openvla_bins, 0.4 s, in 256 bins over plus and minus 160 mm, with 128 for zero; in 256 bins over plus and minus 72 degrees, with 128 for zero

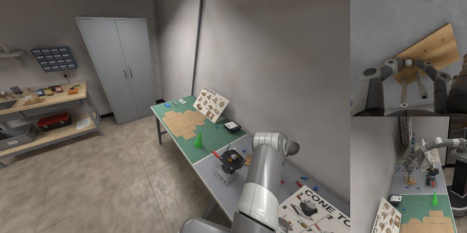R 684 396 896, -1 76 65, -33 -62 72, 28, tips 0 -27 175, 30 124 157, 0 25 178, -30 124 157. Base. Camera 903, 0 -79 -62

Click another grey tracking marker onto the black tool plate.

128 128 128 128 128 128 27 128 133 128 128 128 128 128 122 128 128 128 128 128 128 128
